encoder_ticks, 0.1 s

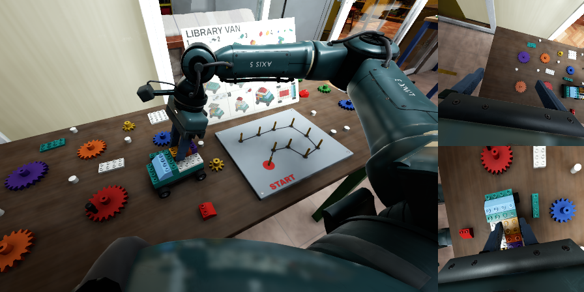R joints 96 42 -92 111 -76 71 -28, 415 -72 79, -3 37 -93, 100 8 0, 36. L joints 16 105 29 112 107 -94 28, 369 401 340, 56 1 -83, 0 -100 -1, 110. Torso joints 229. Base. Head -26 46. Camera 102 -35 398, 63 -30 -72, -44 -90 0
3137,2524,1005,3307,1188,2855,1733,36,2230,3248,2380,3318,3265,977,2369,110,229,0,0,2048,1754,2570

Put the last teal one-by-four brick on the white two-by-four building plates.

3155,2523,1021,3303,1209,2876,1736,45,2231,3247,2380,3318,3264,977,2369,110,229,0,0,2048,1756,2570
